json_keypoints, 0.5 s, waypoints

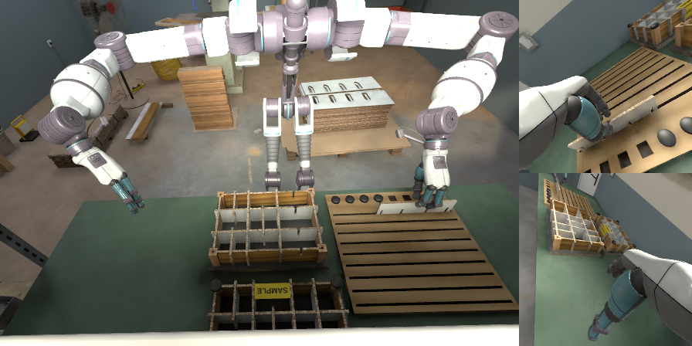R 623 -576 187, 0 0 -100, 66 75 0, 119, tips 21 -14 152, 30 130 154, 6 130 155. L 618 370 92, 5 0 -100, -100 1 -5, 14, tips 22 -41 153, 30 -75 154, 6 -75 155. Base. Camera 1139 -123 772, -70 -4 -71, 1 100 -6
{"right": {"points": [623.0, -575.2, 306.8, 577.2, -627.9, 187.0, 669.1, -523.6, 186.6], "thumb": [21.3, -13.6, 151.9], "index": [29.9, 129.6, 153.6], "middle": [5.8, 130.3, 154.5]}, "left": {"points": [611.8, 369.7, 212.3, 601.0, 369.8, 91.6, 634.5, 369.4, 93.3], "thumb": [21.5, -41.2, 153.3], "index": [29.6, -75.0, 154.4], "middle": [5.7, -75.1, 154.9]}, "base": [0.0, 0.0, 0.000]}

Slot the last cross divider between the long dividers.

{"right": {"points": [624.0, -574.4, 306.4, 577.2, -626.9, 186.9, 670.3, -523.7, 186.0], "thumb": [21.2, -13.5, 151.9], "index": [30.0, 129.5, 153.6], "middle": [5.7, 130.2, 154.5]}, "left": {"points": [612.7, 369.3, 191.2, 607.6, 369.6, 70.8, 630.1, 369.3, 71.9], "thumb": [21.5, -46.3, 153.3], "index": [29.6, -69.9, 154.4], "middle": [5.7, -67.8, 154.4]}, "base": [0.0, -0.1, 0.000]}
